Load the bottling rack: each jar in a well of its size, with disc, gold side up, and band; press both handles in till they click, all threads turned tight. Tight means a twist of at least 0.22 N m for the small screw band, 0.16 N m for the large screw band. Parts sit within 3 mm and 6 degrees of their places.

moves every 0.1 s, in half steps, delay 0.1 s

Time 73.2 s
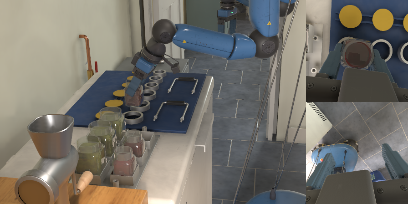C524 R578658781500600500561500580094e624608716 L479649599453587516530499595056e583614605

L526500395500494500500
L524504395500492500500
L520506397498492500500
L513510403498492500500
L509514412500492500500
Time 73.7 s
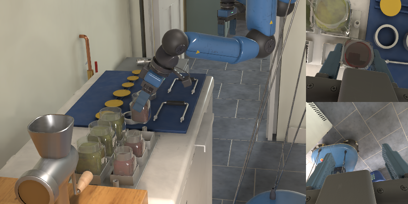C524 R578658781500600500561500580094e624608716 L485650571452587512524500597056e581614606

L504512436
L502506462498498500500
L501502484498498500500
hold
hold
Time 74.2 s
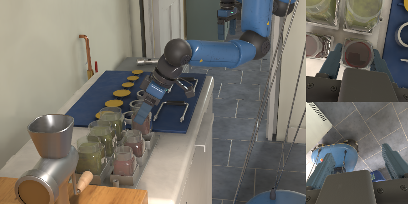C524 R578658781500600500561500580094e624608716 L486653558451587510521500598056e576614602

hold
L500508498
L500520498
L502526500
L502526500
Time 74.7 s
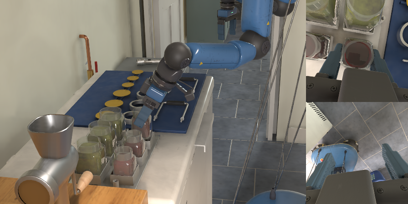C524 R578658781500600500561500580094e624608716 L486656558451587510521500598056e576614602

L502526500
L502522500
L502514500
L502506500
L500500500
